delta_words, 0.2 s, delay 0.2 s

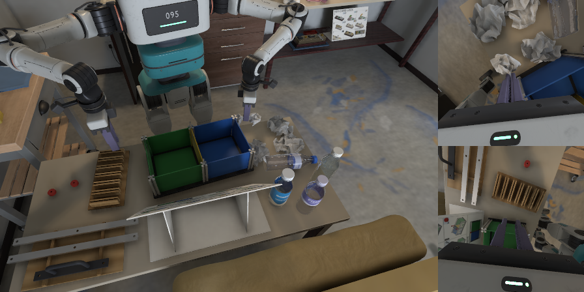R -343 628 503, 0 100 0, -32 0 95, 24. L 124 750 749, 0 100 0, -9 0 -100, 2. Base. Camera 1616, 1 79 62, 100 -1 0

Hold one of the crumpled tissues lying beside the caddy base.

R right 0 L left 10 up 6 near 21 close 2 B500500500
